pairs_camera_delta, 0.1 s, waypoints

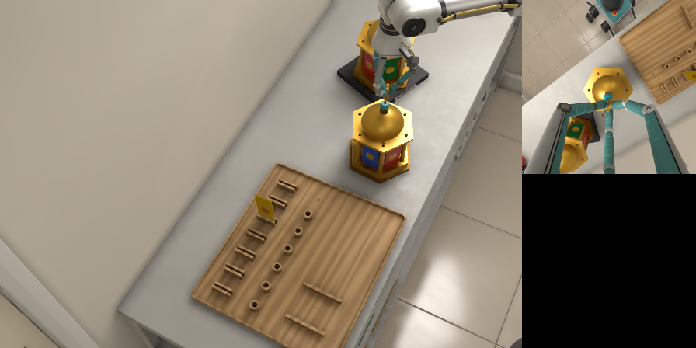R 296 -198 1493, 8 56 83, -99 -2 11, 1, tips 0 -9 199, 5 3 198, -5 3 199. Base. Camera 2274, -8 -55 -83

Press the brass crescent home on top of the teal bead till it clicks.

position x=-1 y=+1 z=+2 rotation rx=+0.1 ry=+0.1 rz=+0.0 grip=+1 thumb thumb_x=+0 thumb_y=+12 thumb_z=-4 index index_x=-9 index_y=-9 index_z=-4 middle middle_x=+11 middle_y=-12 middle_z=-6 | base forward=+0 left=+0 turn_left=+0.0
